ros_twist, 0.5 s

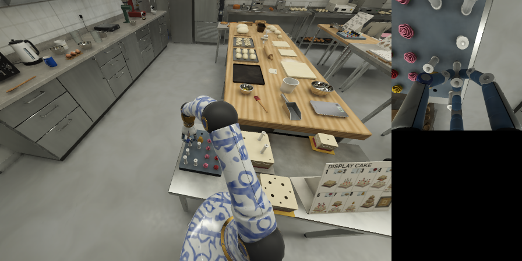R 512 297 109, 0 0 -100, 36 93 0, 11, tips 0 -13 145, 11 7 145, -12 7 145. Base. Camera 17 165 801, 64 12 -76, 18 -98 0

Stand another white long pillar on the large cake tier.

twist: {linear: {x: 0.018, y: -0.075, z: 0.170}, angular: {x: 0.00, y: 0.00, z: 0.00}}
gripper: {position: 0.000}
thumb: {thumb_x: 0.000, thumb_y: 0.000, thumb_z: 0.000}
index: {index_x: 0.000, index_y: 0.000, index_z: 0.000}
middle: {middle_x: 0.000, middle_y: 0.000, middle_z: 0.000}
cmd_vel: {linear: {x: 0.000, y: 0.000}, angular: {z: 0.000}}
